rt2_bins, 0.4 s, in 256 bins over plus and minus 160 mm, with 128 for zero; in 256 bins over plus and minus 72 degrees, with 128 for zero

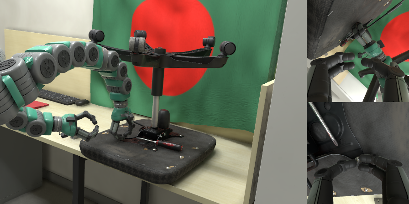R 815 -318 75, 12 -7 -99, -89 44 -14, 4, tips 0 -11 130, 12 11 131, -12 8 131. L 682 -267 157, 75 -65 -13, 57 53 63, 12, tips 0 15 129, 12 -14 130, -12 -14 130. Camera -406 -931 591, 90 36 -25, 39 -92 7

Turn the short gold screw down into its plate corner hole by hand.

0 130 125 128 140 127 42 255 128 130 127 128 126 127 128 129 127 128 128 128 128 128 128 230 128 128 128 128 128 128 128 128 128
